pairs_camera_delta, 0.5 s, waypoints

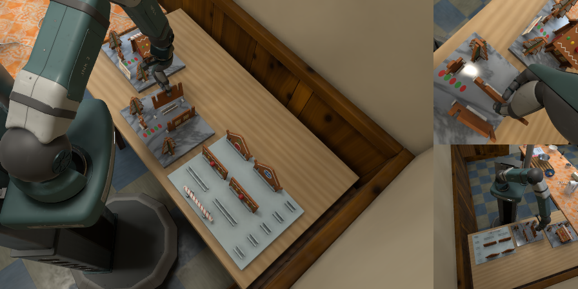R -178 -190 1065, 30 80 52, -53 -31 79, 0, tips 19 35 124, 19 50 107, 6 44 68. Base. Camera 998, 8 -45 -89

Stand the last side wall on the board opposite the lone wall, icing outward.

position x=-5 y=+15 z=+38 rotation rx=+0.7 ry=-1.0 rz=-2.4 thumb thumb_x=+0 thumb_y=+3 thumb_z=-1 index index_x=+0 index_y=-1 index_z=+0 middle middle_x=+0 middle_y=+0 middle_z=+1 | base forward=+0 left=+0 turn_left=+0.0
